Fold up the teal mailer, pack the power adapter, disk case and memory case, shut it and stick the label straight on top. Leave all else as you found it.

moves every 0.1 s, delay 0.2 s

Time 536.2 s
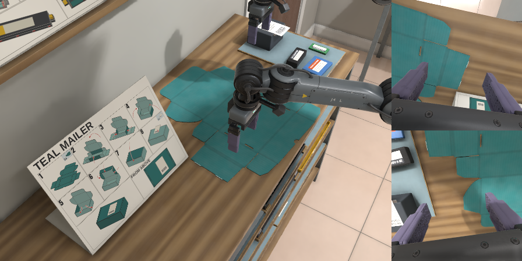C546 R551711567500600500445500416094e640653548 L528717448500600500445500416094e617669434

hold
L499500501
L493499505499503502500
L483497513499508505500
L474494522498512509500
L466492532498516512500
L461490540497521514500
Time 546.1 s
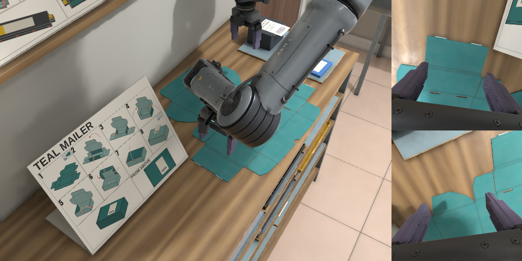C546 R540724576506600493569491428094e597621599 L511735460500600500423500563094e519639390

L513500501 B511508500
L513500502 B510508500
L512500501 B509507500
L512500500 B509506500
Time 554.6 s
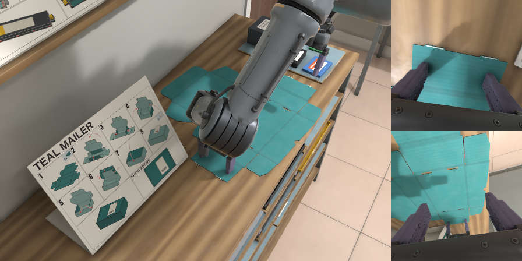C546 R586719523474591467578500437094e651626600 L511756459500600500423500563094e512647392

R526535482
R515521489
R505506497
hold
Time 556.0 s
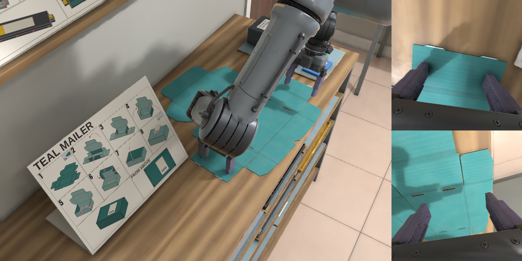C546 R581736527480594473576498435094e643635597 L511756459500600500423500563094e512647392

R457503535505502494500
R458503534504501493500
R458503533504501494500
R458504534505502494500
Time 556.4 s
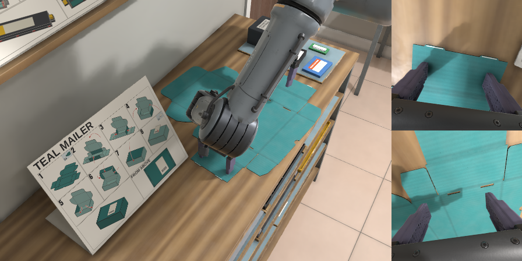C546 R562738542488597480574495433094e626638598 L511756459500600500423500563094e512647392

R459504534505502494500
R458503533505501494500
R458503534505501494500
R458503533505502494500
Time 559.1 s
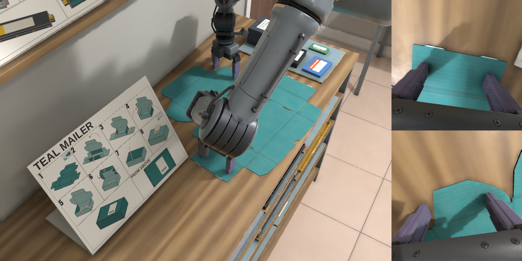C546 R525756573506600494568492428094e581642579 L511756459500600500423500563094e512647392

R504501493497500499500
R504499494492500502500
R504496494487500506500e515498515
R503495494484500508500
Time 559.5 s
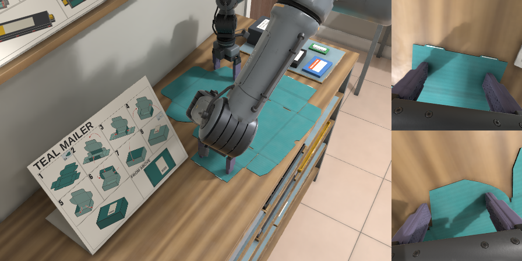C546 R525756571504600493567492427094e583643581 L511756459500600500423500563094e512647392

R501495495483501509500 L501506501
R501495494483502509500
R501494495484502508500
R501494495487503505500
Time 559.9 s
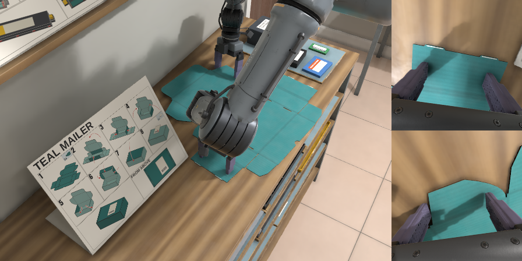C546 R526754571491596472567485427094e592643586 L511756459500600500423500564094e512647392

R500494494490505501500
R499495494492506500500
R499494495492506499500
R500491495491508497500
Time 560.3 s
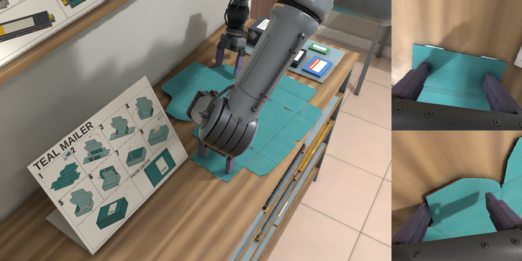C546 R525752570483589458563477426094e594643587 L511756459500600500423500564094e512647392

R499488495490509494500
R500486495489507493500
R501484496488505492500
R503482496490502492500
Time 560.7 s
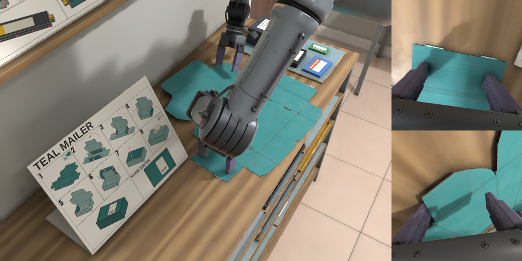C546 R524748569481584449551464422094e591642586 L511756459500600500423500564094e512647392

R505480495492500493500
R507479493493500497500
R511477491494500500500
R519471487497498502500
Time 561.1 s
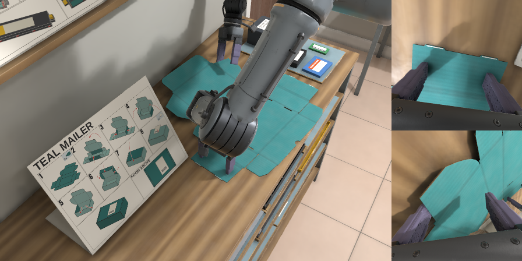C546 R525740569487578439544450426094e588639587 L511756459500600500423500564094e512647392

R525466483500495504500
R529466480504491505500
R531468477508489505500
R533472477510489505500
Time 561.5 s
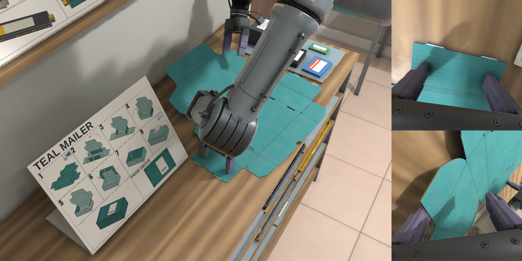C546 R533727563485577438550452428094e610639596 L511756459500600500423500564094e512647392

R533476477511489506500
R534481477511489507500
R535485477511490508500
R537489475510492510500e540494500
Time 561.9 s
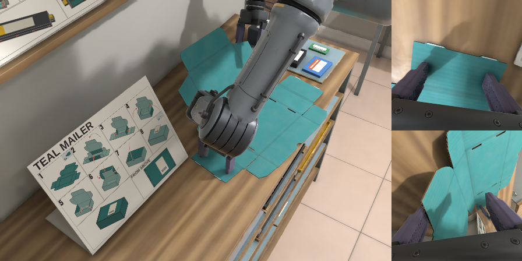C546 R546715554486586450565470430094e626635600 L511756459500600500423500564094e512647392

R539494473510493511500e544493497
R540498471509495510500
R540500471507496509500
R541505470504498505500
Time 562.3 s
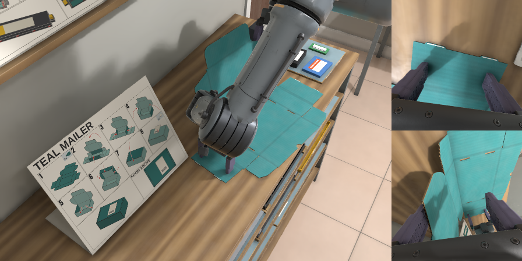C546 R561711542478590463575492435094e644631600 L511756459500600500423500564094e512647392

R541510470
R538516471
R538522472
R535528474
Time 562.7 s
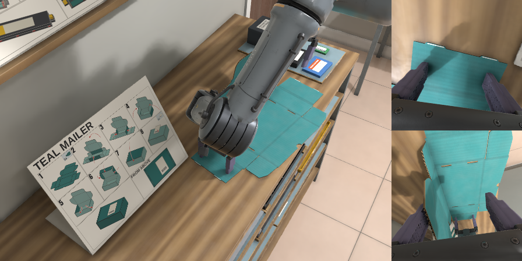C546 R578713529473591467577500436094e657628596 L511756459500600500423500564094e512647392

R532533476
R529536478
R527537480
R518526487
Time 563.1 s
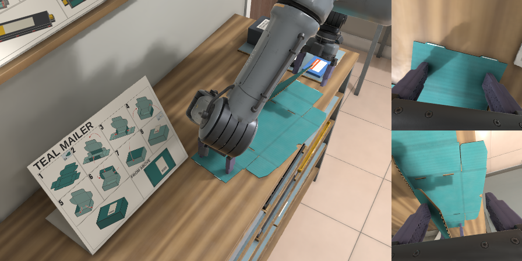C546 R592726517473591467577500436094e664632588 L511756459500600500423500564094e512647392

hold
hold
R502501500
hold
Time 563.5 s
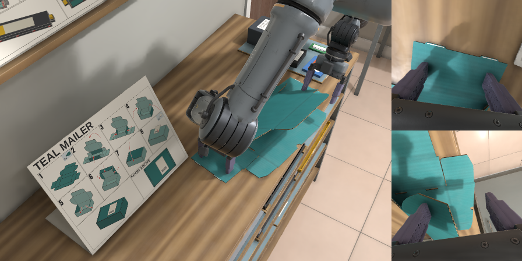C546 R598734513473590467577500436094e666634584 L511756459500600500423500564094e512647392

hold
R489484510
R476467520
R469461526
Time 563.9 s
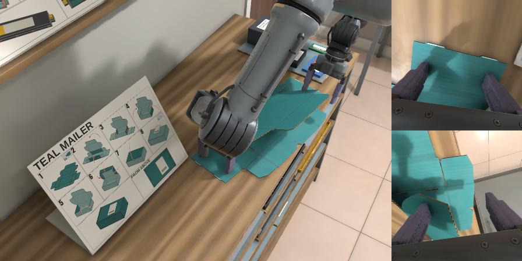C546 R598734513473591467577500436094e666633586 L511756459500600500423500564094e512647392

R469464525500500500460
R466470528499500499460
R464478530498500498460
R462485530497500496500
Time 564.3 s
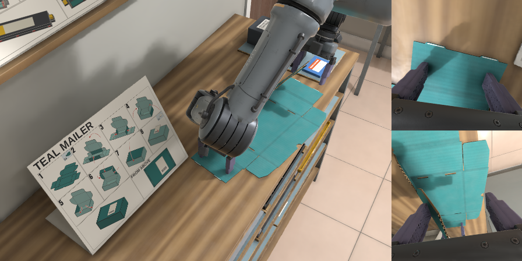C546 R585718524473591467577500436094e659629594 L511756459500600500423500564094e512647392

R463490530497502495500
R465496529497503494460
R467500528496504493460e467508506
R467501527495504493460
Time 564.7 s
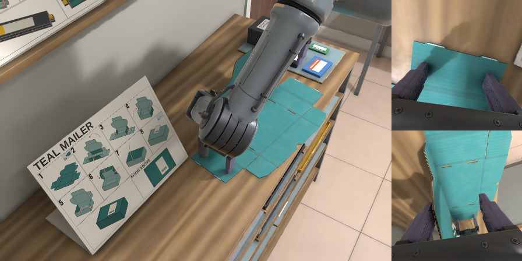C546 R569712537477590464575493435059e646632598 L511756459500600500423500564094e512647392

R467502527495504493462
R467502526495505493500
R470501525496504493500
R481500516498502496500
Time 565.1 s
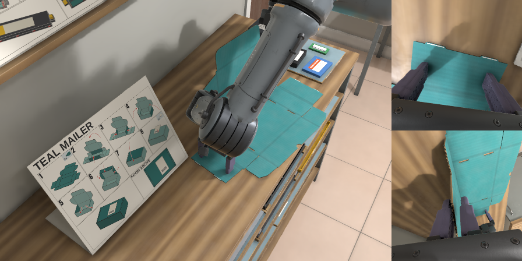C546 R554713549485589458570480431007e631635600 L511756459500600500423500564094e512647392

R492500507499500499500
R498501504496494500500
R496502505493488499500e477493505
R494503505491485498500e466487508
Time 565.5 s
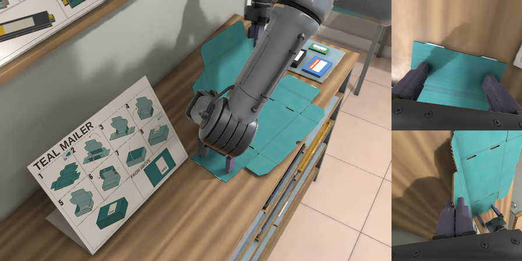C546 R547713554490588454567472432006e623636600 L511756459500600500422500563094e512647392

R494503506490484497500e460486505
R495503505490484497500e457486501
R496503506491485497500e457486498
R498501504495491498500e472491498
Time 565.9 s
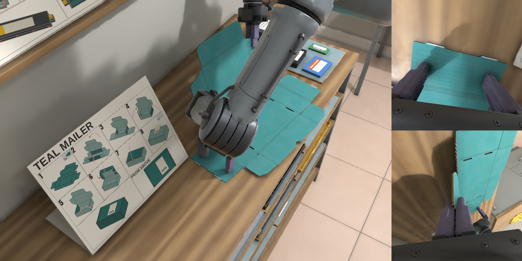C546 R545715556505580440579460453006e606631602 L511756459500600500422500563094e512647392

R499500503e491496500 L502504499500500500460
R499500504504506498500e504494506 L502494499500500500460
R498501506507512497500e512493508 L502484499500500500460
R498500503504509498500 L500485500500500500460
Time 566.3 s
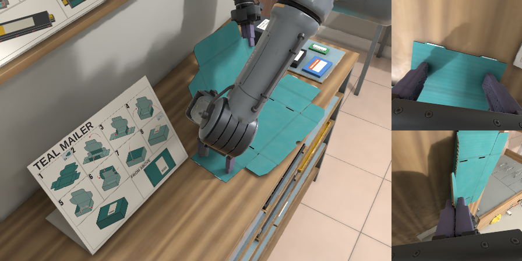C546 R543715558512576436582456463006e600628602 L511756459500600500422500563094e512647391

R499500501501503500500 L499495499500501500470
R500500500 L499500500
hold
hold
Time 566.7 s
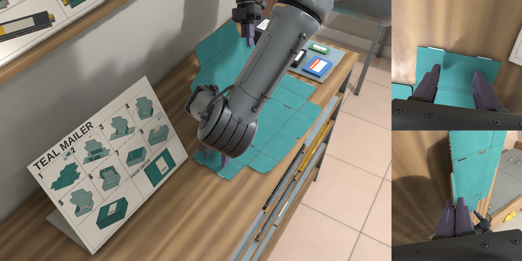C546 R542715559508579440576457452006e602627604 L511752459500600500422500563054e511646390

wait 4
R500500499
hold
R499500499
hold
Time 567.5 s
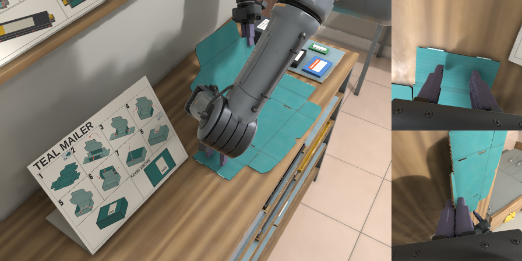C546 R543715559508579440576457452006e602627603 L511752459500600500423500563045e511646390

hold
R504500490500497500500e498497501 L500477500
R508500479500494500500e496496501 L500457500
R508500474499493500500e495499499 L499468499
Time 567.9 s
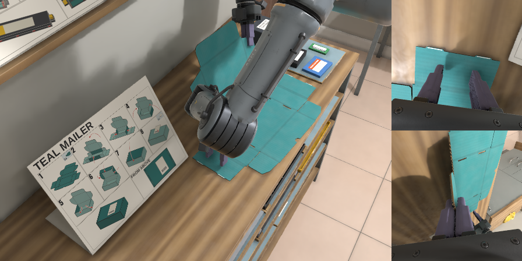C546 R542715558508579440577457453006e602626604 L512751459500600500422500563045e511644389

R508500477499493500500 L500490500
R507500487
hold
hold
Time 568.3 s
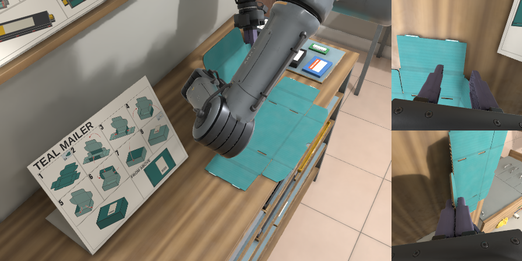C546 R546715548514579441581457461006e600627603 L512740459500600500423500563045e509642387

L500500500
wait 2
R500500500500500500540
R500500500500500500540
R500500500500500500540
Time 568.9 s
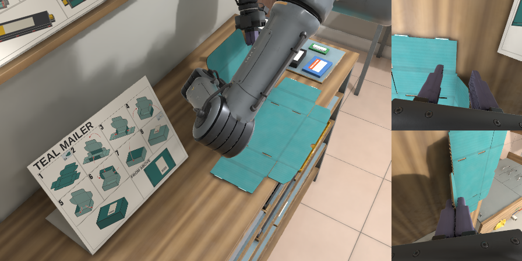C546 R546715548514579441581456461006e600627603 L512739459500600500423500563045e509642387

R500500500500500500538
hold
hold
hold
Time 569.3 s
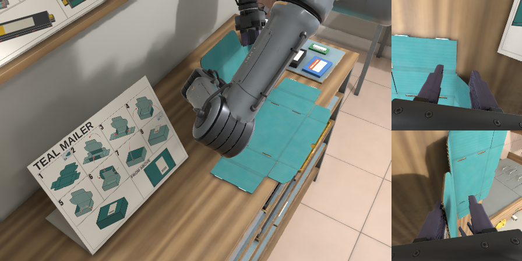C546 R546715548514579441581456461050e600627603 L512740459500600500423500563045e509642387

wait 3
R501491506
R504475518e508481513
R508465527e512469519
R513463530e516463521 L500500501
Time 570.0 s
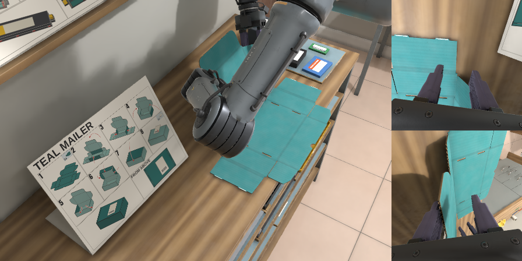C546 R547712550514579441581456461050e602623606 L511739458500600500423500563045e509642387

R513472521e515473515
R507487509
hold
hold
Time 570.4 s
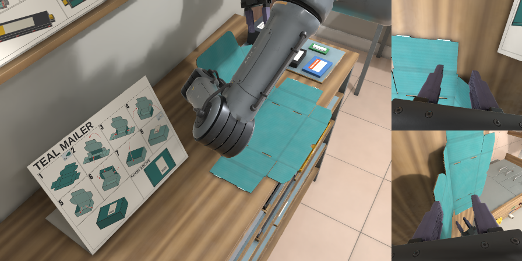C546 R552699560514580441581457460050e608612612 L512740459500600500423500563045e509642387

hold
L500500501
R500500500 L499500502 B499500500
L497500503 B497501500
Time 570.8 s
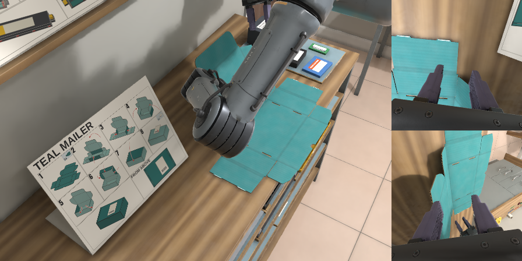C546 R552699560514579441581456461050e608612612 L511739459500600500423500563045e509642387

L497500503 B495501500
L496500504 B493501500
L495500506 B492502500
L494500507 B491503500
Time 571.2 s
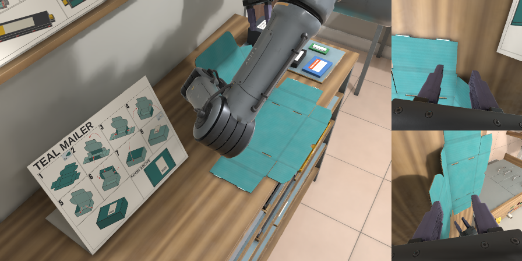C546 R553699559514579441581456461050e609612610 L511739459500600500423500563045e510643387

L492500506 B490503500
L492500508 B489502500
L492500510 B488502500
L491500511 B487503500
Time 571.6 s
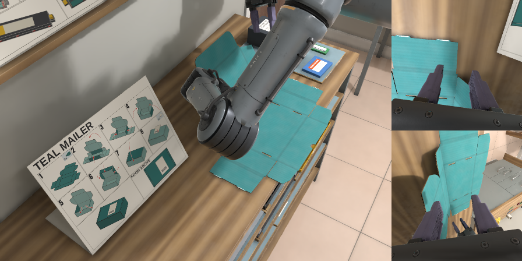C546 R556699556514579441581456461050e612612607 L511739459500600500422500563045e512644387

L490500509 B486504500
L489500510 B485504500
L489500511 B484504500
L489500512 B484504500
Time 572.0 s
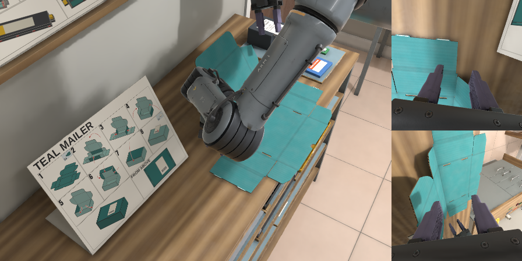C546 R560699551514579441581456461050e616612602 L511739459500600500423500563045e515646387

L489500511 B484504500
L488500511 B484503500
L489500512 B485503500
L489500512 B485504500
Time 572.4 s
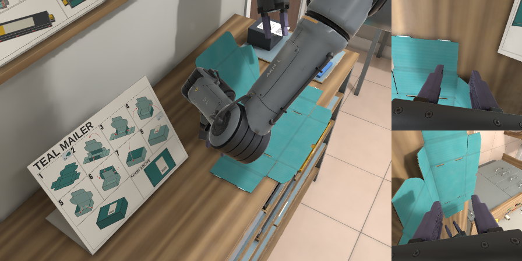C546 R565699546514579441581456461050e622612597 L511739459500600500422500563045e518647387

L488499511 B485504500
L490500509 B486503501
L491500510 B487503501
L491500510 B487503500
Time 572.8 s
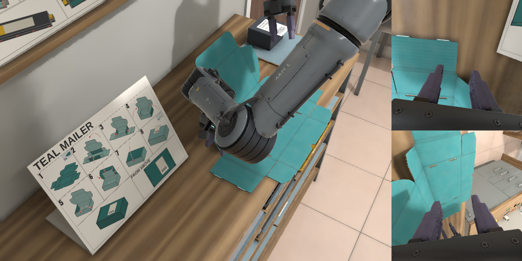C546 R570699541514579441581456461050e626612592 L511739458500600500422500563045e521648388

L492500508 B488503500
L494500507 B490502500
L493499507 B491502500
L494500506 B492502500
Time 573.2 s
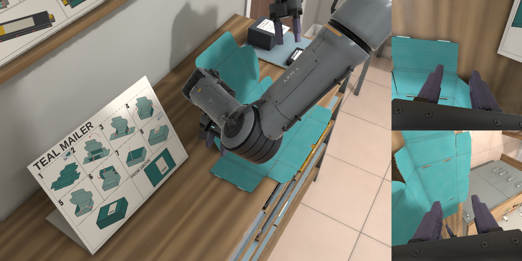C546 R574699537514579441581456461050e630612588 L512740458500600500422500563045e524648388

L496500504 B494502500
L497500503 B496501500
L497500503500499500500 B497501500
hold
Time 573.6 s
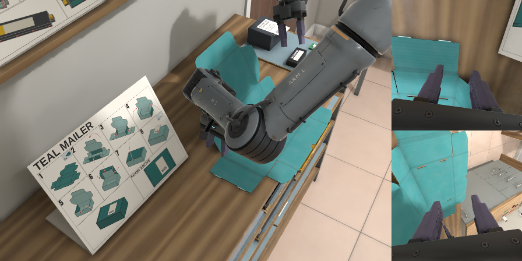C546 R576699535514579441581456461050e632612586 L512739458500600500422500563045e525648388

L500500500
hold
hold
hold
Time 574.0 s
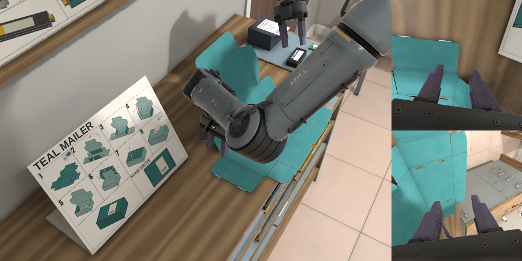C546 R576699534514579441581456461050e632612586 L511739458500600500422500562045e525648388

R509515490507500503540 L515500515500499500495
R518529480514501505540 L531501530500498500500
R524534477516502506540 L539502535500498500500
R521533477516502507540 L537501534500498500500
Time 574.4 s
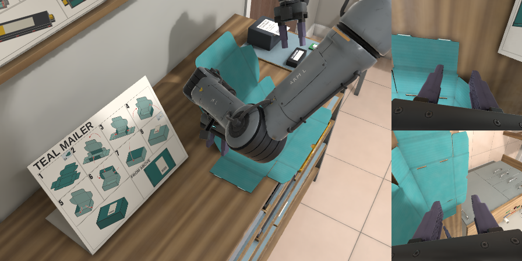C546 R578703531512584447582462458050e635614585 L515739463500600500421500562045e527651393

R519532476516501506534 L535500534500497500500
R520533476516501506500 L536501535500497500500
R519533474516501507500 L536501535500498500500
R518532472516501506500 L536500534500498500500
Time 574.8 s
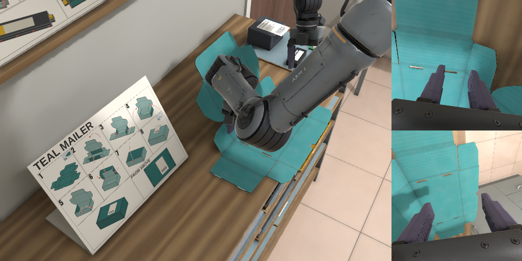C546 R587718521503595469584480449093e639622582 L532740478500600500419500558040e534656406

R515531470515501506500e488530479 L535500534500497500500
R513530468515501506500e486532475 L533501532
R513530469515501506500e486534470 L521500519500499500500
R512528469513501506500e487532468 L506500506
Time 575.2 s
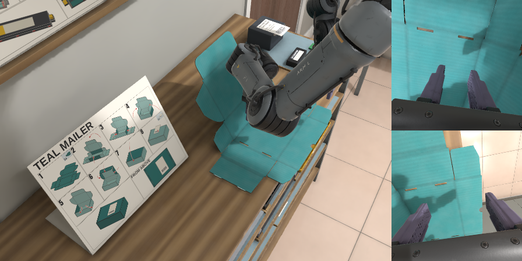C546 R595732508494599492584500445094e634636573 L548740493500600500417500555040e542659420

R507517480508501504500
R502504495503500501500
R500500503 L500499502
hold
